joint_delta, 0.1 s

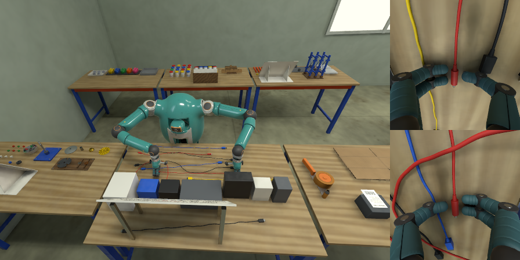R joints 85 53 -81 108 83 -80 75, 424 -143 859, -1 -5 -100, 100 -2 -1, 23, tips 0 -21 129, 12 19 130, -12 19 130. L joints 62 87 -66 101 87 -73 29, 426 438 861, 0 5 -100, -100 1 0, 22, tips 0 20 129, 12 -19 130, -12 -19 130. Torso joints 474. Base. Camera 1285 230 1966, -78 -7 -63, -5 100 -4

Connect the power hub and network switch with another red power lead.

R500499500499500500500501t500500500i500500500m500500500 L516502475497504512498501t500501500i500500500m500500500 B500500500
